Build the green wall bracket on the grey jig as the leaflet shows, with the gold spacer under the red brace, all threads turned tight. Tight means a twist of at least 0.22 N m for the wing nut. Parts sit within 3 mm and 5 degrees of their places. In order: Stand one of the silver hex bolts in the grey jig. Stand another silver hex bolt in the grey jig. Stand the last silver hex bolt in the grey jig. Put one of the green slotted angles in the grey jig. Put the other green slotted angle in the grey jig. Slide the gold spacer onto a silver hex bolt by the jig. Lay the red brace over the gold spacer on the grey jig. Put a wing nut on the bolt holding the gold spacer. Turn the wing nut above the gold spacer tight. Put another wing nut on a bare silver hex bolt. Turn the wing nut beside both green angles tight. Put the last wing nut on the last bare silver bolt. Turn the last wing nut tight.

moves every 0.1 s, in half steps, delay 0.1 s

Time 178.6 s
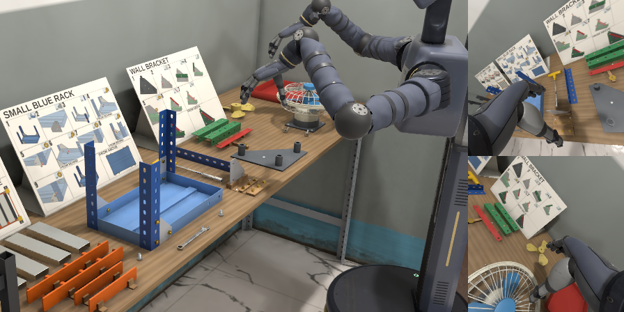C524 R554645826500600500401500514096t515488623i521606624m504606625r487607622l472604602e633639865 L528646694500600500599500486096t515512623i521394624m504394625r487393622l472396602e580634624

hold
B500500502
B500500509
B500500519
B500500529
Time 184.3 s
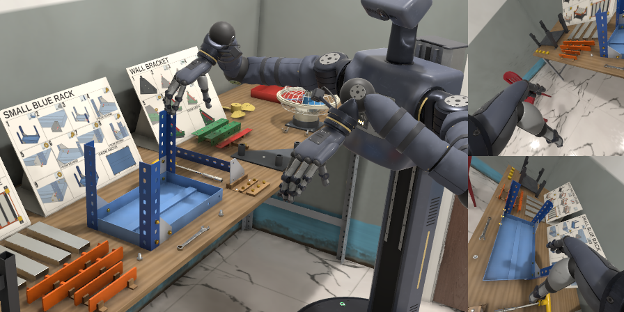C524 R475645675500600500414500449096t515488623i521606624m504606625r487607622l472604602e512639754 L537646555500600500586500551096t515512623i521394624m504394625r487393622l472396602e622634533

B500500418
B500500416
B500500416
B500500417
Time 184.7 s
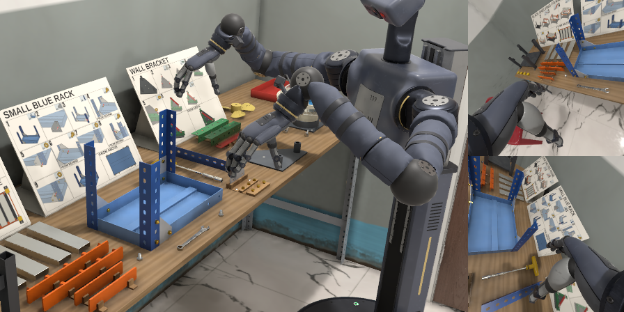C524 R481645711500600500404500471096t515488623i521606624m504606625r487607622l472604602e536639779 L511646580500600500596500528096t515512623i521394624m504394625r487393622l472396602e588634538

L502500501 B500500419
B500500421
B500500425
B500500430
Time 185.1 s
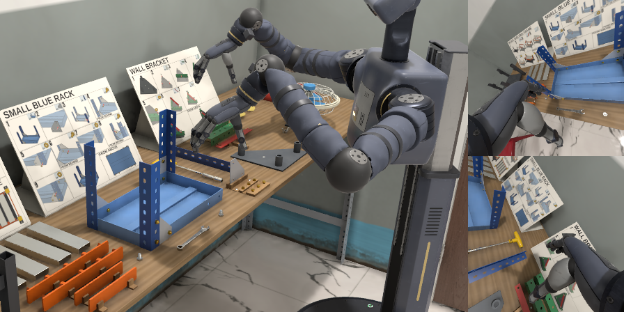C524 R494645744500600500400500494096t515488623i521606624m504606625r487607622l472604602e564639797 L493646609500600500600500505096t515512623i521394624m504394625r487393622l472396602e558634550

B500500435
R500500497 B500500441
B500500448
L500500497 B500500456
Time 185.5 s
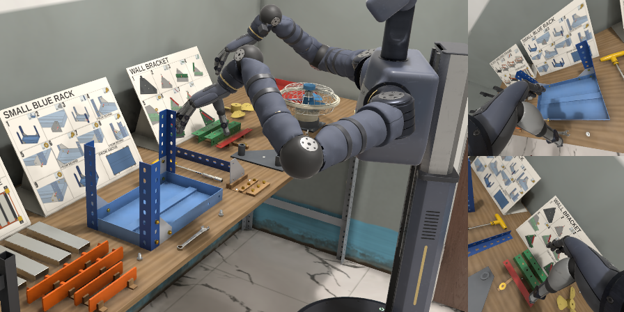C524 R509645766500600500401500512096t515488623i521606624m504606625r487607622l472604602e587639806 L485646634500600500599500488096t515512623i521394624m504394625r487393622l472396602e538634564

B500500464
B500500472
L500500497 B500500481
R498500499 L501500496 B500500490
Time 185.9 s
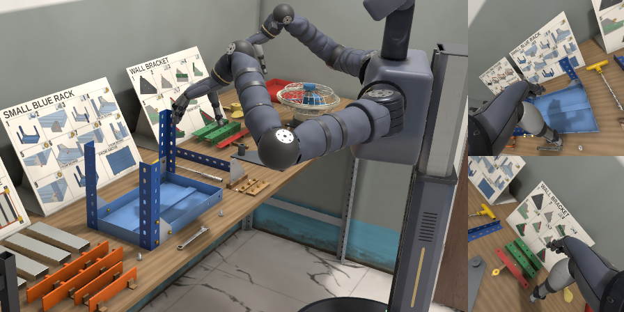C524 R518645776500600500402500521096t515488623i521606624m504606625r487607622l472604602e600639808 L482646646500600500598500479096t515512623i521394624m504394625r487393622l472396602e529634572

R497500497
R498498496
hold
hold
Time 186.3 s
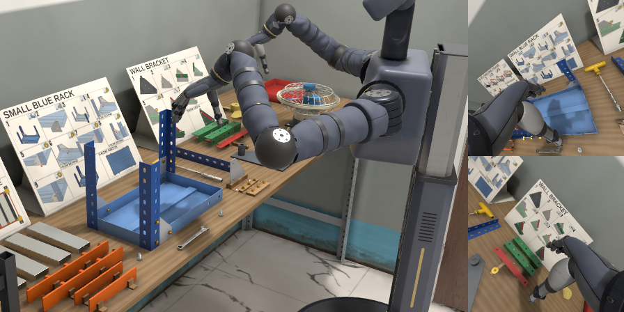C524 R518645776500600500402500522096t515488623i521606624m504606625r487607622l472604602e600639808 L482647646500600500598500478096t515512623i521394624m504394625r487393622l472396602e529634572

hold
Lm500501500
Li498500500m500515500r500508501l500501501
Li496500500m500547485r500538496l502520507
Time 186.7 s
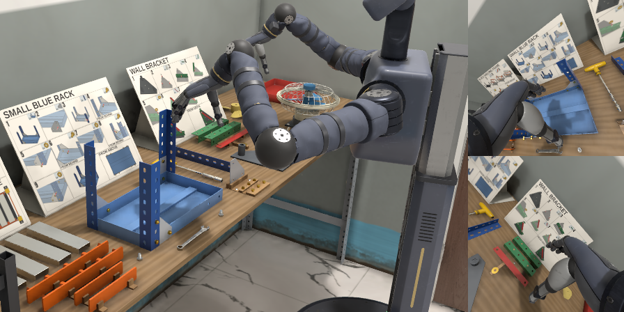C524 R518645776500600500402500521096t515488623i521606624m504606625r487607622l472604602e600639808 L482647646500600500598500478096t515512623i521394624m504397625r488395622l472396602e529634572

Li495500500m501555465r502563471l505552499
Lm502543453r502554450l507563471
Li498500500m502519464r502528451l505543452
Lr501505472l502514460
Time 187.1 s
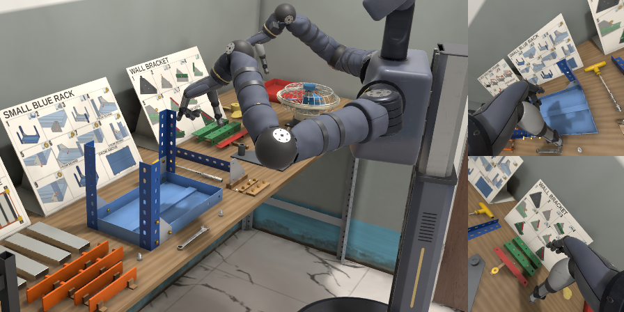C524 R518645776500600500402500521096t515488623i521606624m504606625r487607622l472604602e600639808 L482646646500600500598500478072t515512623i516396624m506455581r490460577l479462579e529634572

Lm501501494l500500484
Lm500500498r500500497l501500498
L498492499t500492501i500508501r500500498l501500497
L495478493500502500500t500488501i500511501
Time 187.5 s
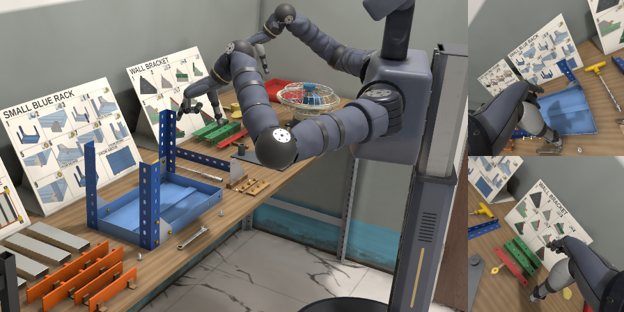C524 R518645776500600500402500521096t515488623i521606624m504606625r487607622l472604602e600639808 L482646646500600500598500478072t515512623i516395624m506456575r490460567l479462563e529634572

L484468481500504500500t500488501i500512501
L470466467500504500500t500488500i500513500
L452470451499506502500t500487500i500514500
L437478436499508502500t500487500i500513500
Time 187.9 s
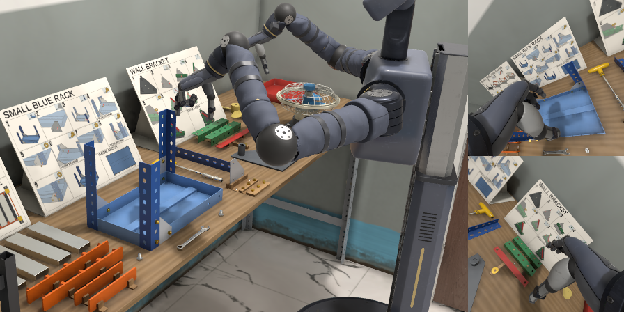C524 R518645776500600500402500521096t515488623i521606624m504606625r487607622l472604602e600639808 L476639640500600499597500475044t515494624i516414625m506456575r490460566l479461560e529631570

L428488421499510502500t500487500i500513500
L425496412499512502500t500489500i500512500
L430500406499512502500t500491500i500512500
L438500400499512502500t500491500i500511500
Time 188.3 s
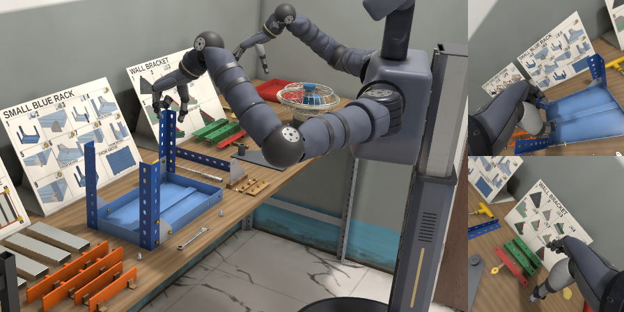C524 R518645776500600500402500521096t515488623i521606624m504606625r487607622l472604602e600639808 L460638622499600499594500467022t515480624i516429625m506457574r490460566l479461560e532631566

L452500393499514504500t500491500i499504500
L467500388499514504500t500494500i500502500e525492471
L482502382497514503500t501493498i501510498m500500499r500500499e529494469
L495504380497514503500t500498500i500502500m500500499r500500501e529494469
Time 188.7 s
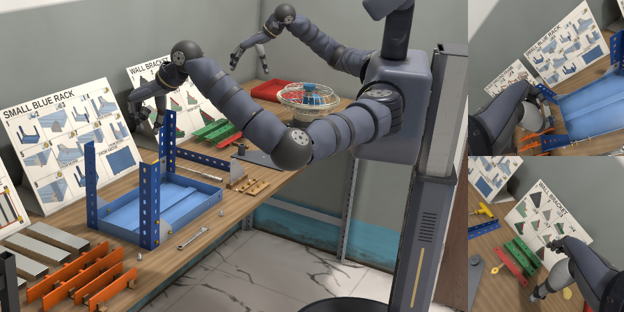C524 R518645776500600500402500521096t515488623i521606624m504606625r487607622l472604602e600639808 L452638598498600498591501458010t515472624i516436625m506457574r490460566l479461560e537630561

L501522388497516503500t500492498i500508498r500500499e536502467
L503546398497516503500t501481494i502516494m500500497r500499498l500500498
L505576417499514502500t500499500i500501500m500500501r500500501l500499500
L502596439499514502500t500506502i499492502r500500501l500500501
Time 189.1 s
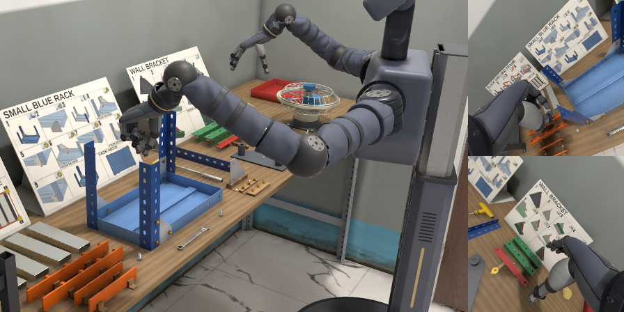C524 R518645776500600500402500521096t515488623i521606624m504606625r487607622l472604602e600639808 L453647576496600497585502448000t516460621i517448622m506457572r490459564l479461558e545632554

L501610462499514502500t499510503m500500502l500500501
L501616477499512502500
L502614488499512502500
L501610493500510503500
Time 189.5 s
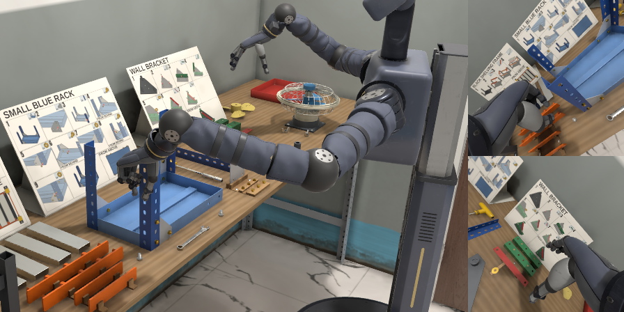C524 R518645776500600500402500521096t515488623i521606624m504606625r487607622l472604602e600639808 L453671570494600497580503440008t515470624i516437625m506456574r490460566l478461560e550639552

L501600498500508503500
L500588500499508502500e503520503
L500572500499506502500
L502558501499504502500
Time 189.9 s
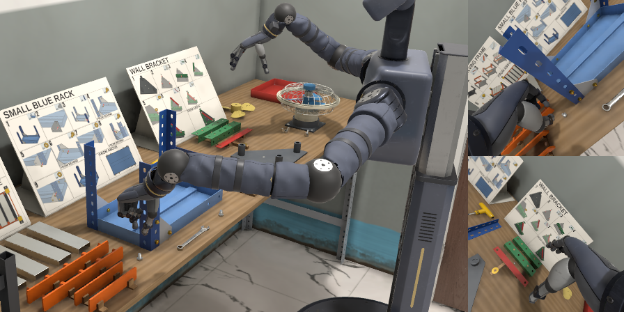C524 R518645776500600500402500521096t515488623i521606624m504606625r487607622l472604602e600639808 L453690570493600497576503435008t515470624i516437625m506456574r490460566l478461560e551644552

L502546501500502500500
L500530500
L500518500
hold
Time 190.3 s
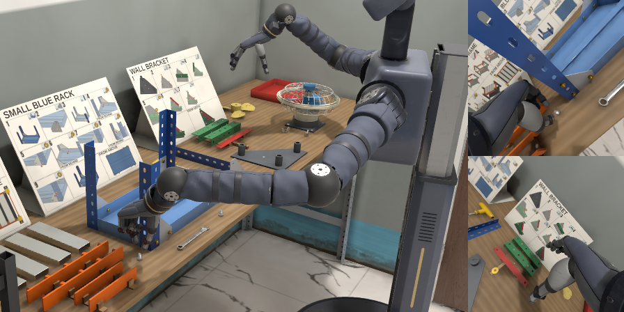C524 R518645776500600500402500521096t515488623i521606624m504606625r487607622l472604602e600639808 L453698570493600497576504435008t515470624i516437625m506456574r490460566l478461560e551647553

hold
hold
hold
L499510502
L496522502
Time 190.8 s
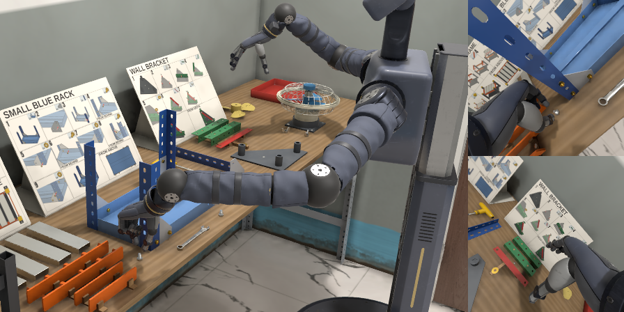C524 R518645776500600500402500521096t515488623i521606624m504606625r487607622l472604602e600639808 L453699570493600497576504435008t515470624i516437625m506456574r490460566l478461560e551647553

L497528503
L499526502
L500520500
L500516500
